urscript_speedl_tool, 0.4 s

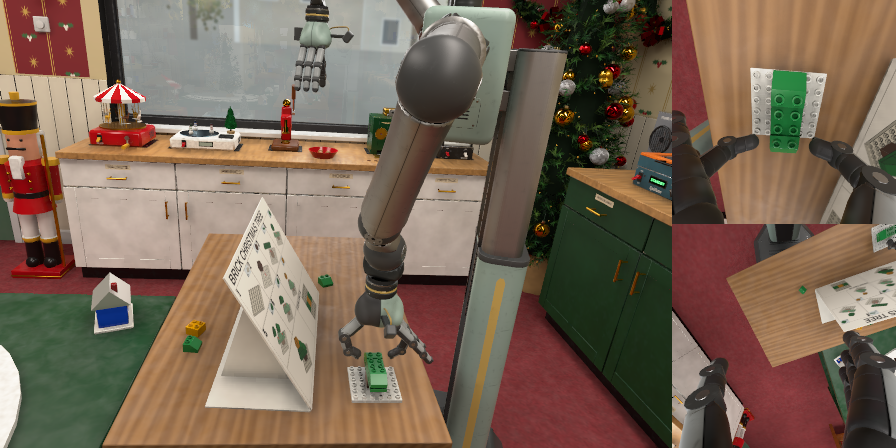R -50 95 1253, 0 100 0, -24 0 -97, 126, tips 0 -75 145, 23 74 147, 0 74 147, -23 74 147. L 109 569 756, 1 100 1, -100 1 -6, 52, tips 0 36 131, 23 -103 129, 0 -34 133, -23 -100 132. Base. Camera 621, 2 36 93, 100 -6 0

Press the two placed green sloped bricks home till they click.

speedl(in_tool([0.000, 0.000, 0.000, 0.00, 0.00, 0.00]), a=5) # right
rq_move(0) # right
set_thumb([0.000, 0.000, 0.000]) # right
set_index([0.000, 0.000, 0.000]) # right
set_middle([0.000, 0.000, 0.000]) # right
set_ring([0.000, 0.000, 0.000]) # right
speedl(in_tool([0.009, 0.000, -0.054, 0.00, 0.00, -0.39]), a=5) # left
rq_move(150) # left
set_thumb([0.000, 0.000, 0.000]) # left
set_index([0.000, 0.000, 0.000]) # left
set_middle([0.000, 0.000, 0.000]) # left
set_ring([0.000, 0.000, 0.000]) # left
set_base([0.000, 0.000, 0.000])
